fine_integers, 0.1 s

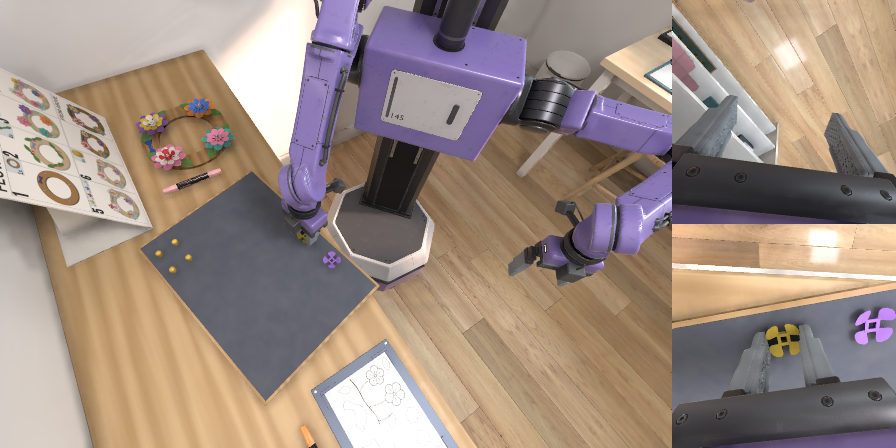R 448 -186 26, 0 0 -100, 44 90 0, 33. L 402 328 89, 0 0 -100, -11 99 1, 94. Base. Camera 782 -47 739, -47 -10 -88, -30 95 6
44753,-18637,2594,-7153,-30586,-27,3279,40211,32782,8919,1684,-31329,-79,9400,0,0,0

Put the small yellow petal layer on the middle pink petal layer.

43854,-20200,5532,-8305,-30294,-24,2913,40216,32782,8922,1684,-31331,-80,9400,8,0,2
